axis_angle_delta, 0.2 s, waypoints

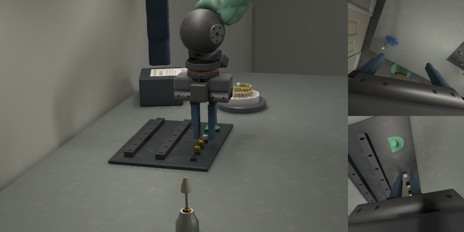R 700 -423 33, 0 0 -100, -96 30 0, 20. L 773 71 318, 0 0 -100, 0 -100 0, 110. Base. Camera 762 698 437, 0 -95 -31, -100 1 -4

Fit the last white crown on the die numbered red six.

right position: 0.0 0.0 -0.3; rotation: 0.13 -0.64 -0.76 0.1
left position: 0.0 0.0 0.0
base: 0.0 0.0 0.0
